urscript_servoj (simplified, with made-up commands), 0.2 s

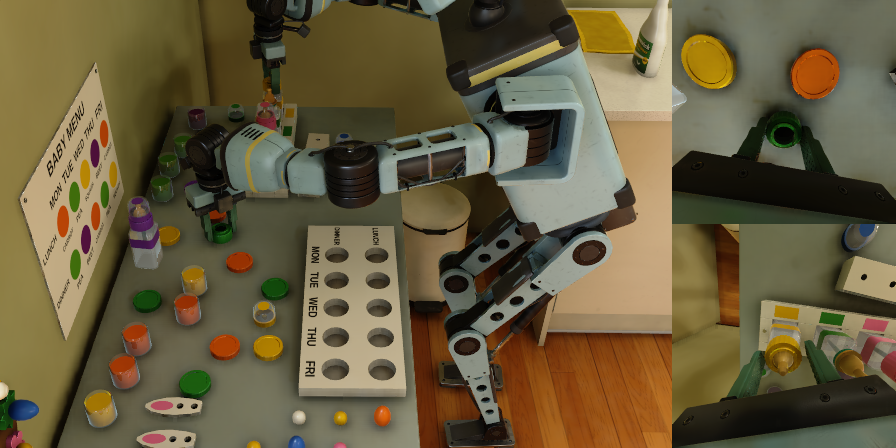R joints 120 35 -86 83 91 -97 27, 581 -213 126, 0 -1 -100, -36 93 -1, 56. L joints 114 24 -94 55 -89 84 -24, 656 227 19, -1 0 -100, -83 -56 0, 45. Torso joints 400. Base. Camera 383 1473 1050, 2 -78 -63, -100 -2 0
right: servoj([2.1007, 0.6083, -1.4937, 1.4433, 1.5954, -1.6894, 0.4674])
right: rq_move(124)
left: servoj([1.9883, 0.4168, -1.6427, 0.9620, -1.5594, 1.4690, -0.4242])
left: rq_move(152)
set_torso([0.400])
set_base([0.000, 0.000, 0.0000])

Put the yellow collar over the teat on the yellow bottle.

right: servoj([2.0923, 0.6047, -1.4831, 1.4369, 1.5903, -1.6990, 0.0021])
left: servoj([1.9864, 0.4152, -1.6431, 0.9589, -1.5593, 1.4679, -0.4258])
left: rq_move(177)
